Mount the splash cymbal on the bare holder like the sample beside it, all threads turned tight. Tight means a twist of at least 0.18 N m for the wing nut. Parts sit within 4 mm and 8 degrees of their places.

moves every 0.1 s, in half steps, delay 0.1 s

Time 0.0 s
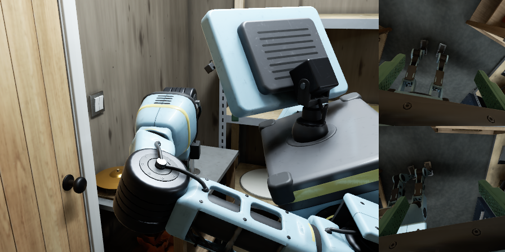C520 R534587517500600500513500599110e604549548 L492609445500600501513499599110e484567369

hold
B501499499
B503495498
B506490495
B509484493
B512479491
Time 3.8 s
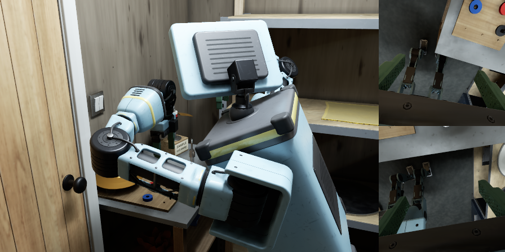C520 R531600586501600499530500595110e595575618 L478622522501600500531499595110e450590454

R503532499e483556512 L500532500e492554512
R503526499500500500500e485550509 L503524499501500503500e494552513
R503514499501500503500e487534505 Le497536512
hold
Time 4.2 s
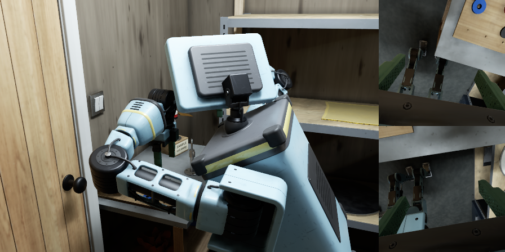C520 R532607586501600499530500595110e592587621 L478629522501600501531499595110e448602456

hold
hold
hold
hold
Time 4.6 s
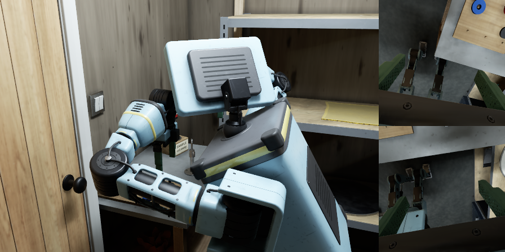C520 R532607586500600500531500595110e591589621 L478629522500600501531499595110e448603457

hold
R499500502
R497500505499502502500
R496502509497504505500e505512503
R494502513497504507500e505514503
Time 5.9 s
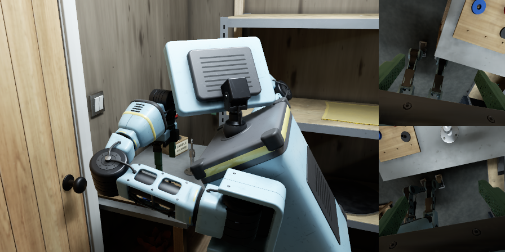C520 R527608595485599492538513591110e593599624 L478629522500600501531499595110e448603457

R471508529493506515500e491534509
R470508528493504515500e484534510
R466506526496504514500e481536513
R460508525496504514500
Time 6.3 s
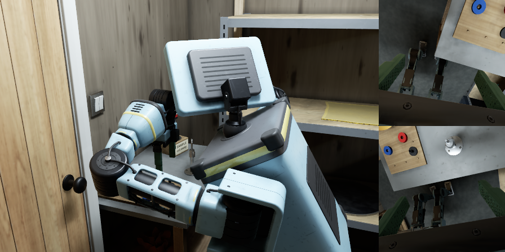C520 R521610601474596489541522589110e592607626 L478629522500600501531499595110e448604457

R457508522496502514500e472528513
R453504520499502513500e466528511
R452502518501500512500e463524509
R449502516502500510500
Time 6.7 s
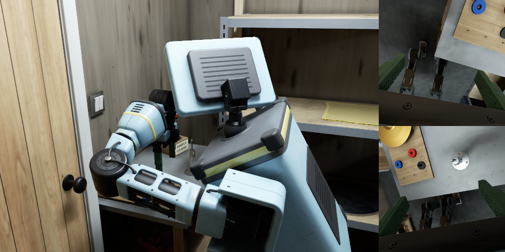C520 R512611606465593487540528587110e585614629 L478629522500600501531499595110e448604457

R446500512503500508500
R444500512504498506500
R445500510505498503500
R446500508506498501500e472476503
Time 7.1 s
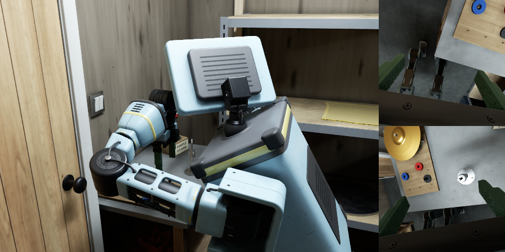C520 R501611610459590488538529588110e570621631 L478629522500600501531499595110e448603457

R448502507508498497500
R452502509509498495500
R453504507510498493500
R459502508510498493500
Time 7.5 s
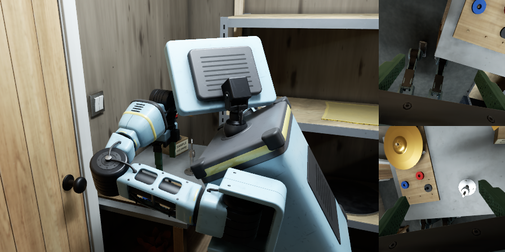C520 R490612611461592492537523590110e560619631 L478629522500600501531499595110e448603457

R464500506510498492500
R471498506510500492500
R472498507512500492500
R475498506512500492500
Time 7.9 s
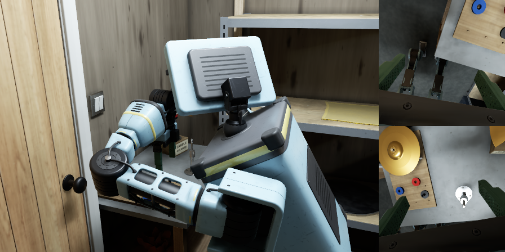C520 R482612613467594499537514592110e552614630 L478629522500600501531499595110e448603457

R479498508510502493500e516438494 Le499500502
R483496508509502495500e516440494
R489494510509502495500e507460494
R491496505506502496500e494480495
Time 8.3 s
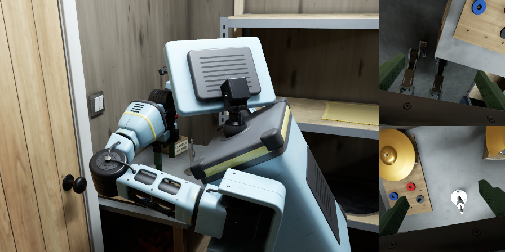C520 R477612614472596506538505592110e551605629 L478629522500600501531499595110e448604457

R492500503506502496500
R494498504
hold
hold
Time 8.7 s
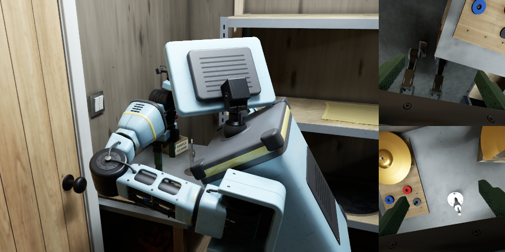C520 R475611615474596511539500592110e550602628 L478629522500600501531499595110e448604457

R501514489499500497460e506496501 L497504503507500499460
R501530478500500496460e511494501 L491508505514500498460e488506474
R501548465498500495460e506498501 L485514504522500495460e484518462
R501562454497500492466e498514504 L481518507528500493460e479534455
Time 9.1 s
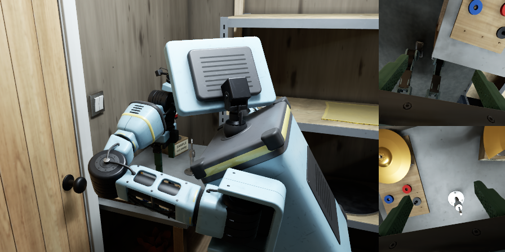C520 R475614613476597510539500592090e551601628 L477630523501600506531494595095e447604455

R502574448496500489500 L478520510532498493460
R502582444494500489500 L477520511536498493466
R503582442494500489500 L477518511537500491500
R503582440496500489500 L477518511536500493500
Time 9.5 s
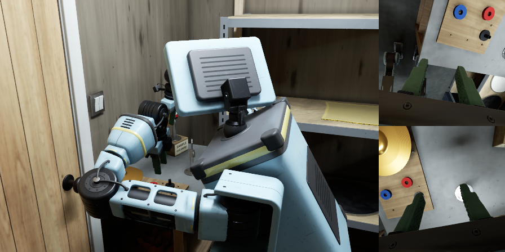C520 R476629602483598508539500592056e549605629 L473634525506596529529471591037e443613444

R502582439496500489500 L477516511536498493500
R503582442494500489500e477518498 L478516510536500493500
R503582440494500489500e469516495 L478516510537500491500
R503580440496500489500e464518492 L480514510537498491500
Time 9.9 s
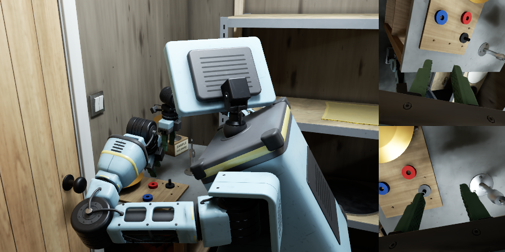C520 R477647589491600504539500592056e544609628 L468638527511584553527446580032e442627432

R502572444495498491500 L480512510536498493500
R500556452496498494500 L480512510536500493500
R501538463498500495500 L480510510538500493500
R501526474498500495500 L478512510537498491500
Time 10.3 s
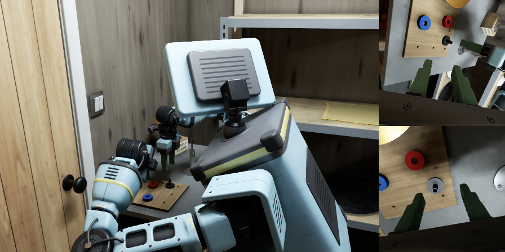C520 R477662577498600501538500592056e537613627 L463640529515565574522425562032e444642422

R500514487 L473516512535496492500
L463524514534494494500
L444540521532488493500e540560476
L425552525529480494500
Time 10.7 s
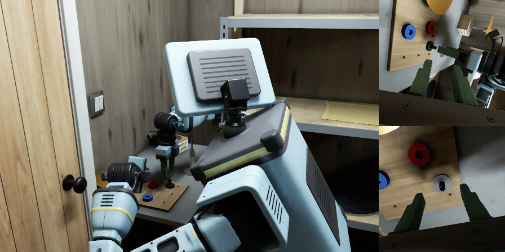C520 R477666573500600500538500592056e534615626 L457644531516543589517410540032e451656414

L420554529529476494500
L425554534529476494500
L432552537529476494500
L441552537529478494500
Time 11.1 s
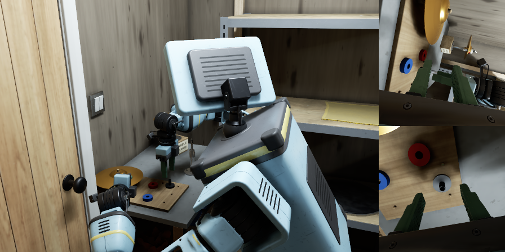C520 R477666573500600500538500592056e534614626 L441655537503522598507403522032e459668414

L456550537527480495500
L468546536522480495500
L482536529518486495500
L491524520512492497500
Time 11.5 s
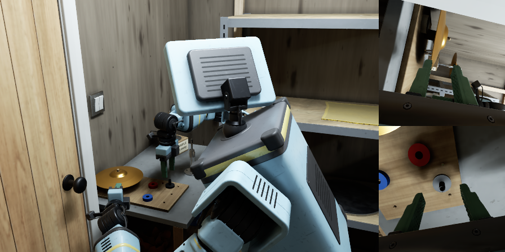C520 R477666574500600500538500592056e534614626 L431666545488503599501400503032e467679421

L498512510
L498504504502498501500
L500500500500498500500
hold
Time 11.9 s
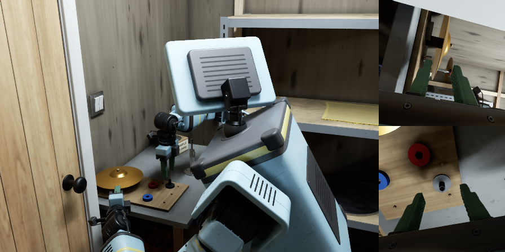C520 R477666574500600500538500592056e534614626 L430670548485497599500400497032e470682424

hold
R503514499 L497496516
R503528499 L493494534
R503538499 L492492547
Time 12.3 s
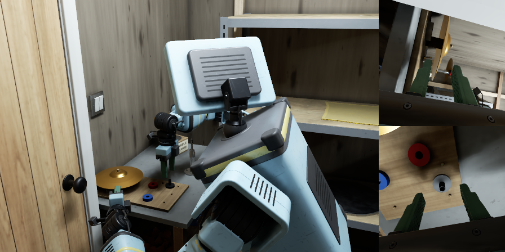C520 R478667573500600500538500592056e534615626 L429670549484497599500400497032e470682425

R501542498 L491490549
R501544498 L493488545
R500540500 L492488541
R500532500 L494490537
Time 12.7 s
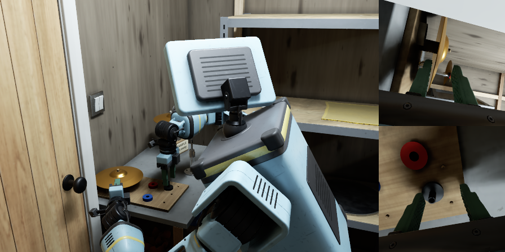C520 R478675573500600500538500592056e534619626 L428667559484497599500400497032e468680435

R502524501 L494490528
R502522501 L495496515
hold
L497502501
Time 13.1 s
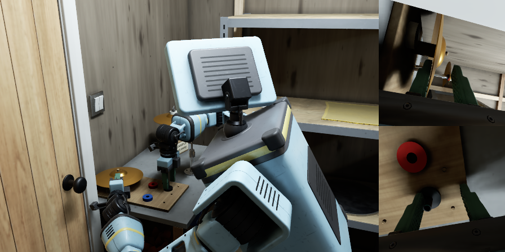C520 R478678573499600499538502592056e535620626 L427665565484497599500400497032e467678441

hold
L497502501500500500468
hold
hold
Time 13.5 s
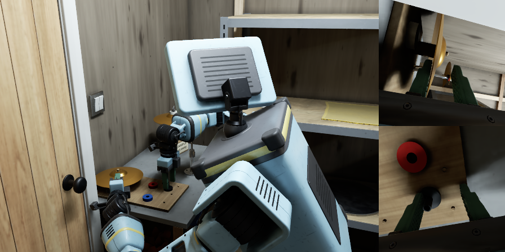C520 R478678573499600498538502592056e535620626 L427665565484497599500400497031e467678441

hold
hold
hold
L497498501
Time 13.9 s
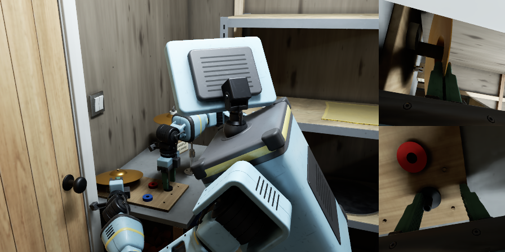C520 R478678573499600498538502592056e535620626 L427666565484497599500400497001e467678441

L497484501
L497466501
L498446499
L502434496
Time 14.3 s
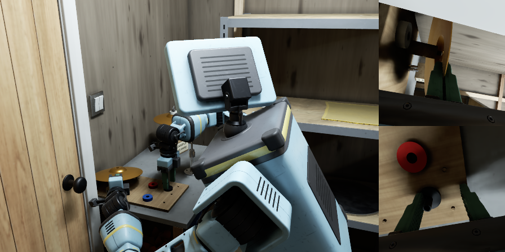C520 R478678573499600498538502592056e535620626 L427661565484498599500400498001e465676441

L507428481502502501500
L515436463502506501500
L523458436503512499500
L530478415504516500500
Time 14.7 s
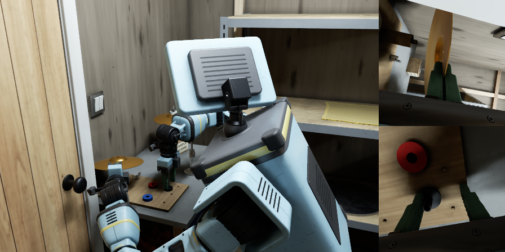C520 R478678573499600498538502592056e535620626 L429647559487498599500400498001e463674438

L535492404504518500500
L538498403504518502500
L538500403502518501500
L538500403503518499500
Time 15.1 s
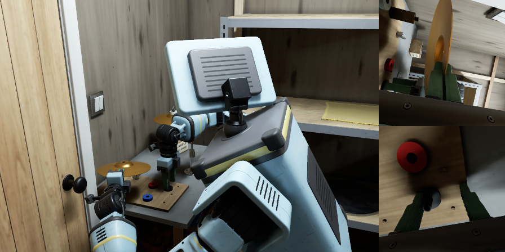C520 R478678573499600498538502592056e535620626 L437645538500496600500400496001e462674418

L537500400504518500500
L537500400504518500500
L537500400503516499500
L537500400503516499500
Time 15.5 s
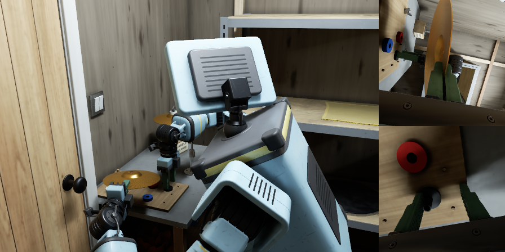C520 R478678573499600498538502592056e535620626 L446645517513495599499400495001e470676401

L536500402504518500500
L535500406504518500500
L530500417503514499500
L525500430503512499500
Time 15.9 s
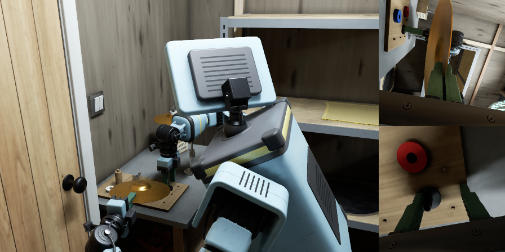C520 R478678573499600498538502592056e535620626 L454645496525494597499400494001e480675386

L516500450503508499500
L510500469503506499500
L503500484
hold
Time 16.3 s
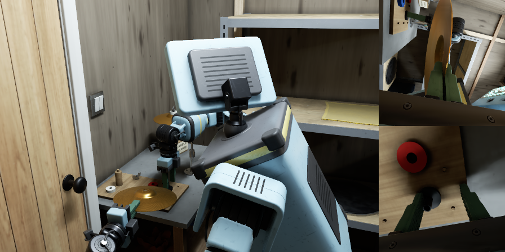C520 R478678573499600498538502592056e535620626 L458644486531493595498400494001e487674378

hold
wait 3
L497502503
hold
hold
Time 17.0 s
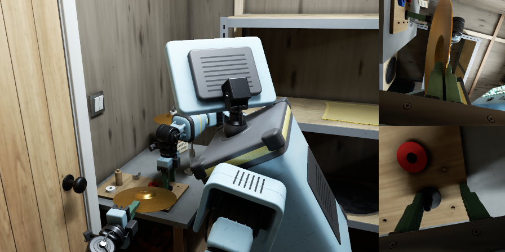C520 R478678573499600498538502592056e535620626 L457645486531493595498400494001e487674378

L497500501
hold
R502518501
R502506501
R501492498
R498480486
R494478471
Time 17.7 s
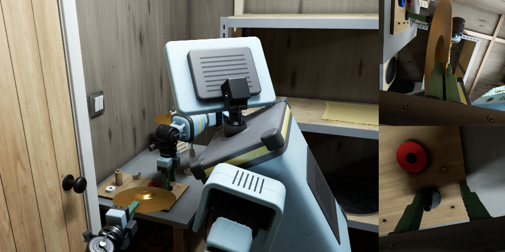C520 R478678573500600499538501592056e534620626 L457645486531493595498400494001e487674378

R493498472502500501500
R495518482
R499526493
R499524497
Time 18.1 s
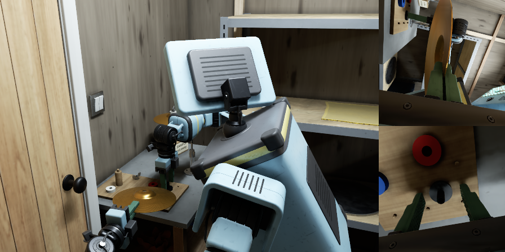C520 R477677568500600500539500592056e530620624 L457645486531493595498400494001e487674378

R500514500
hold
hold
R500502500500500500460
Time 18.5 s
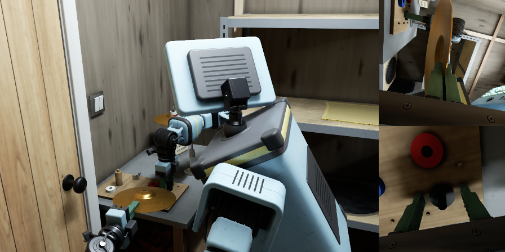C520 R477680568500600500539500592056e529621624 L457645486531493595498400494001e487674378

R500502500500500500460
R500502500500500500460
R500500500501500498462
hold
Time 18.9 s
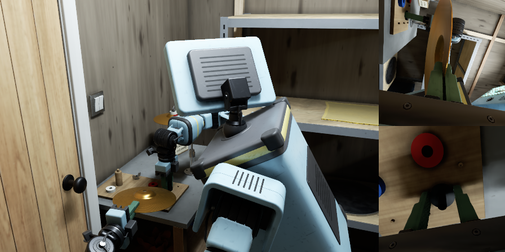C520 R477680567500600500539500592037e529621624 L457645486531493595498400494001e487674378

hold
R500492500
R500476500
R503454503e504474502
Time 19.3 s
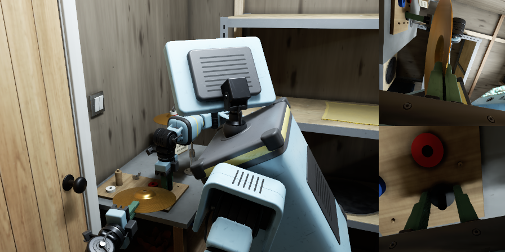C520 R477679567500600500539500592036e529621624 L457645486531493595498400494001e487674378

R505434509e511462505
R511422518500504500500
R518416533500508500500
R527418546500510500500
